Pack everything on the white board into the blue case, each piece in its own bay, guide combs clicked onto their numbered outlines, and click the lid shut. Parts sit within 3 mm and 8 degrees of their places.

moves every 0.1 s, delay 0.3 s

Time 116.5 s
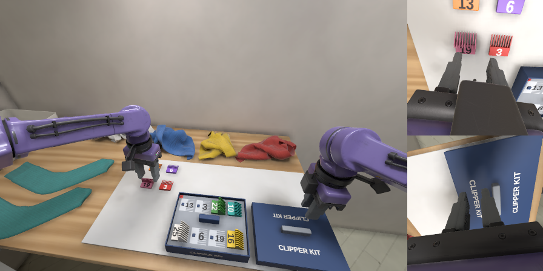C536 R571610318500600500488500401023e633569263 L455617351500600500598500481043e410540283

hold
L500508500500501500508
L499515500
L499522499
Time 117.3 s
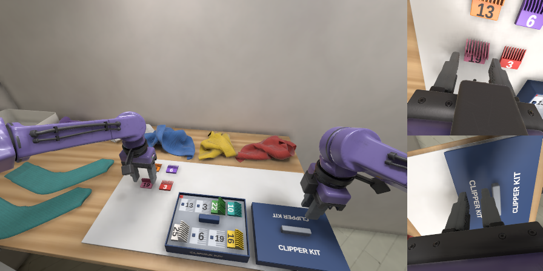C536 R571610318500600500488500401023e633569263 L451623352500600500599500488051e409542284

hold
L500501500
hold
hold
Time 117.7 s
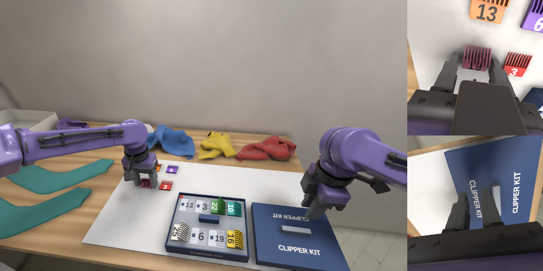C536 R571610318500600500488500401023e632569263 L451628352500600500599500488051e410544285

L500500500500500501484
hold
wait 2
L500496500
L500488500500500500495e497499497
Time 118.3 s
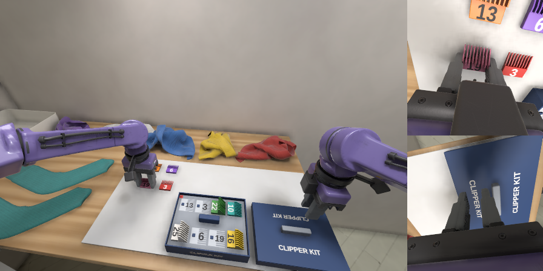C536 R571610318500600500488500401023e633569263 L451628352500600500599500488039e410544285

L500476500
L500463500
L502456498500502499500
L506455495500505500500
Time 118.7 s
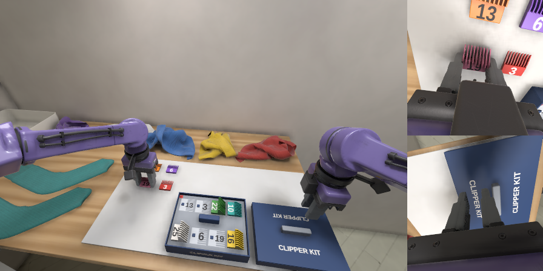C536 R571610318500600500488500401023e633569263 L451626352500600500599500488040e410543285

L517463485500513500500
L533475473500525500500e501490492
L548487460500537500500e500494495
L558495451500546500500e503497499
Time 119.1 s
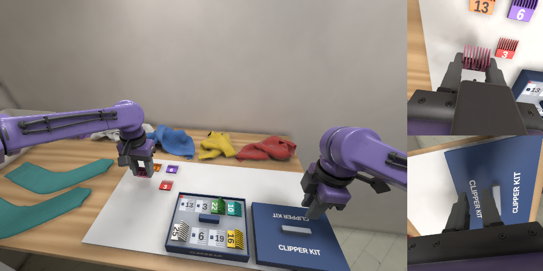C536 R571610318500600500488500401023e633569263 L452611351500600500599500485040e410538281

L564498446500551500500e509497503
L566500444499552500500e514499507
L567501443499553500500e520500511
L567501443499553500500e525502514
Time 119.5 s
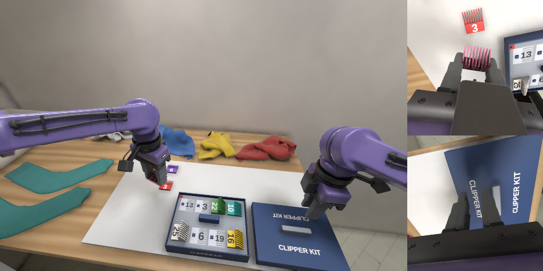C536 R571610318500600500488500401023e633569263 L469607338500600501583501445040e411535279

L565501444499552499500
L561501447499549499500
L550505457499540499500
L535513470499527499500
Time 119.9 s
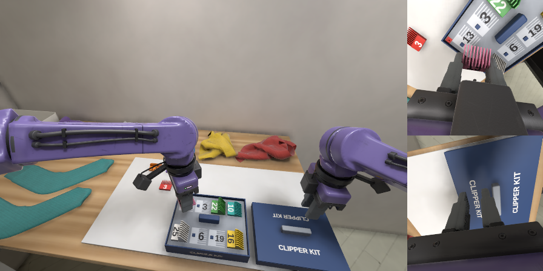C536 R571610318500600500488500401023e632569263 L491607319499600501536501407040e417535282

L520519484499515499500e514512512
L509520493e507512510
L503516497e502509507
hold
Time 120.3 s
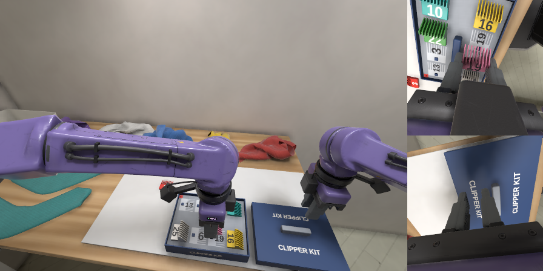C536 R571610318500600500488500401023e632569263 L507609306499600500493500400040e427536287

hold
hold
hold
L501506501500500496490
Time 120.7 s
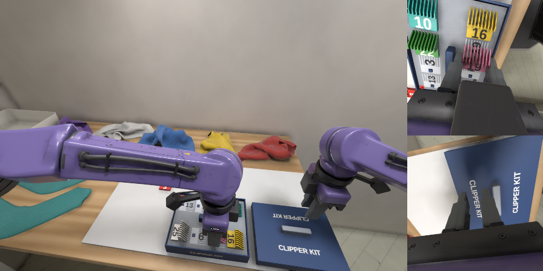C536 R571610318500600500488500401023e632569263 L509614305500600500489500401040e429539289

L502512501500500492500
L502516500499500491500
L501515500499500493500
L501514500
L501513500
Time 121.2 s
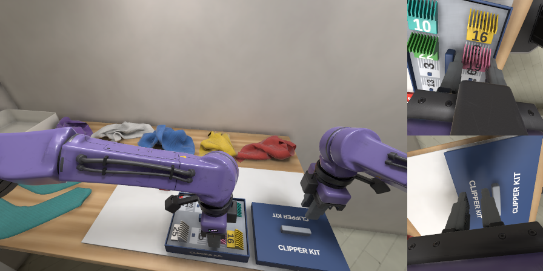C536 R571610318500600500488500401023e632569263 L509617305505600500489500401039e427541290

L501516500
L501519500
L501520500
L500518500
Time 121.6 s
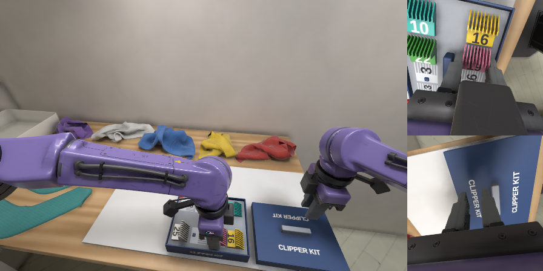C536 R571610318500600500488500401023e633569263 L510619306510600499489501401039e425544292

L500509500e498507503
L500503500
L500502500
hold
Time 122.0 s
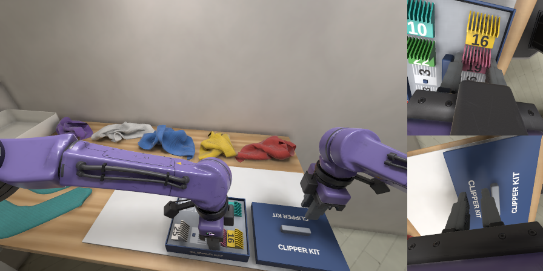C536 R571610318500600500488500401023e633569263 L510620306510600499489500401040e425544292

hold
hold
hold
L500505500
L500509500
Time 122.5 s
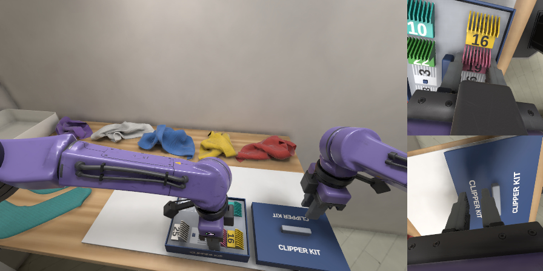C536 R571610318500600500488500401023e633569263 L510620305510600499489500401039e424544292

L500514500
L500518500
L500519500
L500518500
L500511500
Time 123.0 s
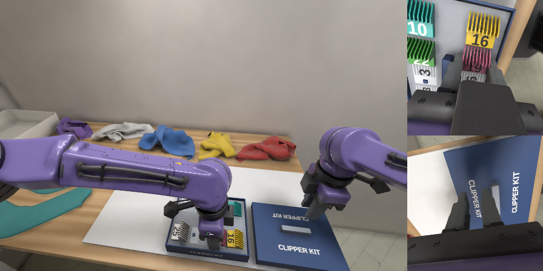C536 R571610318500600500488500401023e633569263 L510620306510600500489501401039e425544292

L500503500
L500502500
hold
hold
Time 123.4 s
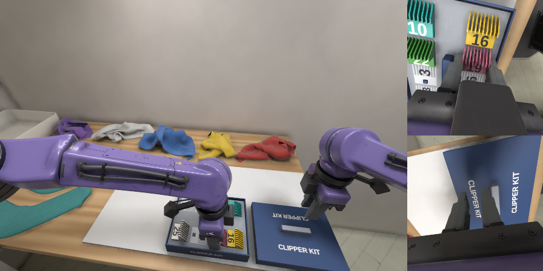C536 R571610318500600500488500401023e633569263 L510620306510600499489500401039e425544292

hold
hold
L500499500
L500497500e499501500
L500494500e498501500
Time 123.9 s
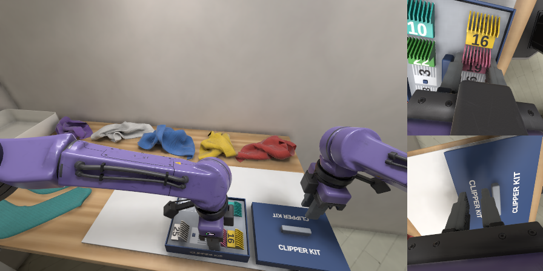C536 R571610318500600500488500401023e633569263 L510620305510600499489500401039e424544291

L500493500
hold
L500497500
hold
hold
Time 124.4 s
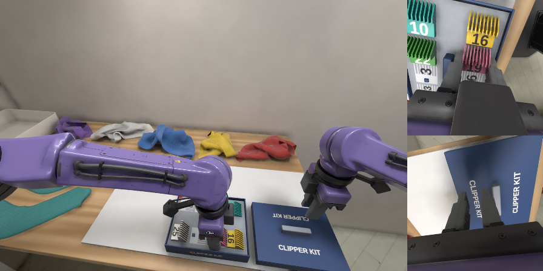C536 R571610318500600500488500401023e632569263 L510619305510600499489500401039e424544291

hold
L499505500501500510500
L499509500503500519500
L499512500503500519500
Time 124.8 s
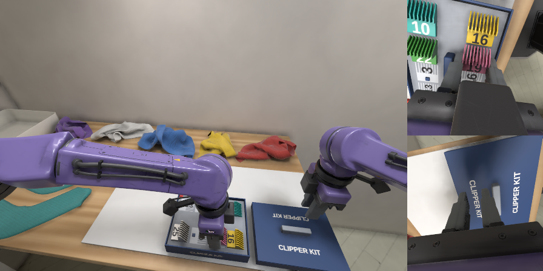C536 R571610318500600500488500401023e632569263 L510618305510600499489500401039e424544291

L500513499
L499516499
L499519499
L500517500
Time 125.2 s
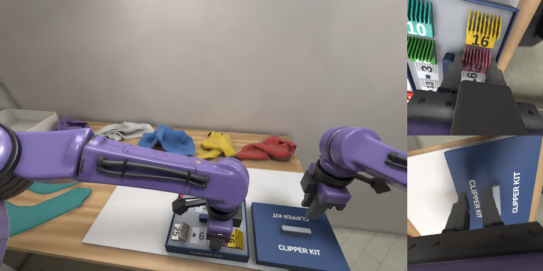C536 R571610318500600500488500401023e632569263 L509619306493600501489500401040e433540291

L500516500
L500510500
L500505500e501503501
L500504500
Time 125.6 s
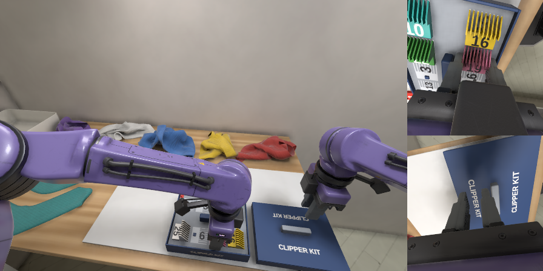C536 R571610318500600500488500401023e633569264 L510621306492600501489500401040e436540292

hold
L500504500
hold
hold
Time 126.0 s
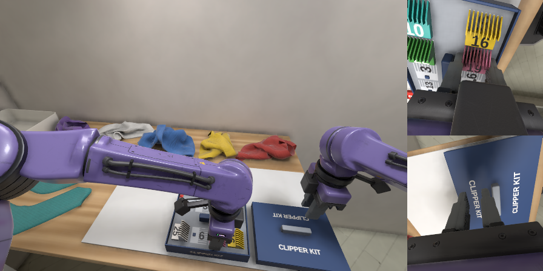C536 R571610318500600500488500401023e633569263 L509620305491600501489500401039e435539291

L500501500
L500498500
L500495500
L500493500
hold
L499496500
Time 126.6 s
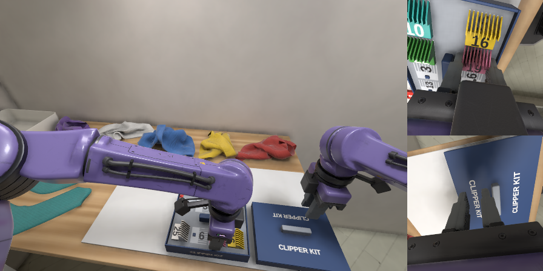C536 R571610318500600500488500401023e632569263 L509620305491600501489500401039e435539291

hold
hold
hold
L500496499
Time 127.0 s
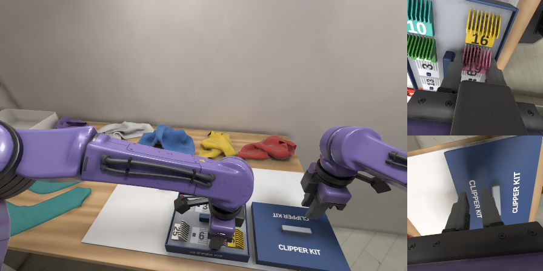C536 R571610318500600500488500401023e632569263 L509618305491600501490500401039e435538290

L500491500
L500483500
L500476500
L496474500500500499500
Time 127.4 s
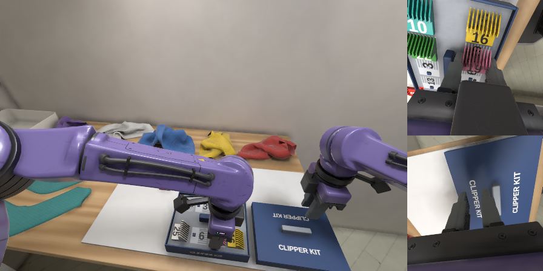C536 R571610318500600500488500401023e632569263 L509617305491600501489500401039e435538290

L489476502499500498500e483494494
L472484504499500496500e463501494
L453491507499500494500e443509492
L436498509499500492500e425517485
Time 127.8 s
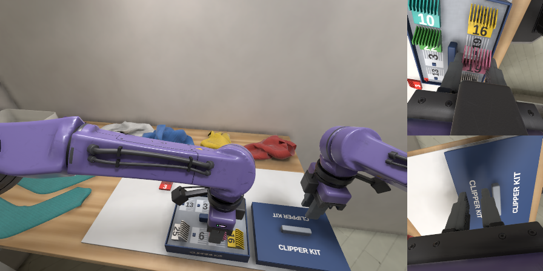C536 R571610318500600500488500401023e632569263 L509609305492600501489500401039e434535287

L427500511498500490500e417524476
L427501510498500490500e421528469
L434503509498500492500e432529467
L452509507499500494500e453526475
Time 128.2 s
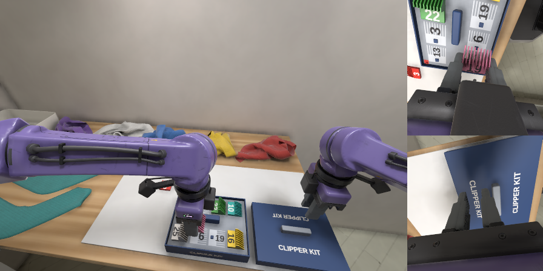C536 R571610318500600500488500401023e632569263 L493606307500600500489500401039e417537284

L470517504e472522486
L485530502
L494539501
L498538500
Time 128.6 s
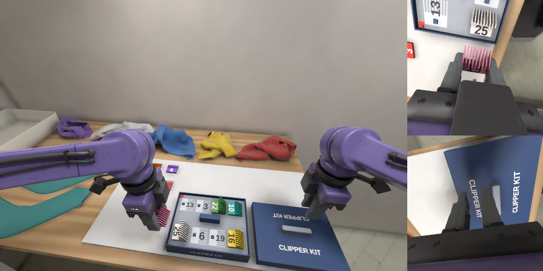C536 R571610318500600500488500401023e633569263 L473608310510599499489500401039e393546274

L500530500
L500523500
L500519500
L500516500
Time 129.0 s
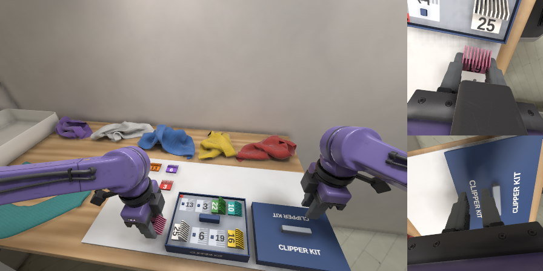C536 R571610318500600500488500401023e632569263 L470620310510599498489500401039e390552274

L500513500
hold
L500504500
hold
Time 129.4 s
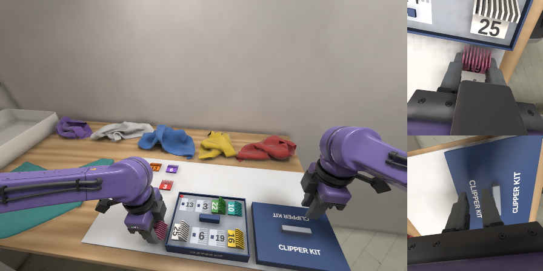C536 R571610318500600500488500401023e632569263 L470626310510599499489500401039e390555275

hold
hold
L500500500500500500510
L500500500500500500509
Le498505501
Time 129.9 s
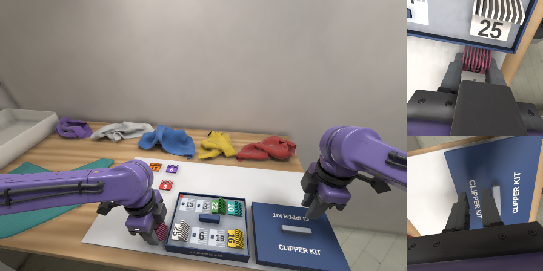C536 R571610318500600500488500401023e632569263 L470628310510599499489500401039e390556276

hold
L500499500
L500493500
L500486500
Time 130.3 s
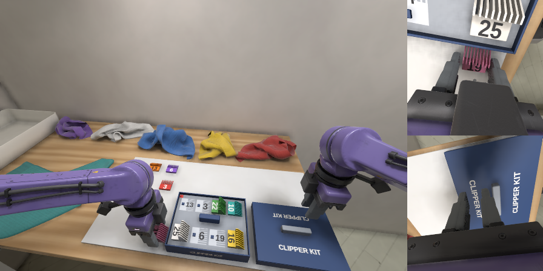C536 R571610318500600500488500401023e632569263 L470628310510599499489500401048e390556276

L500474500
L500467500
L499471500501500503500
L498481500501500506500
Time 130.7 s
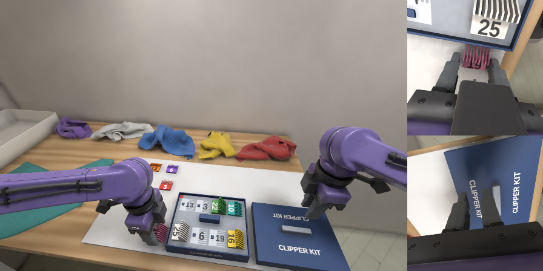C536 R571610318500600500488500401023e632569263 L470625310510599499489500401048e390556276

L498492500501500508500
L498497500501500508500
hold
L499500500500500503500
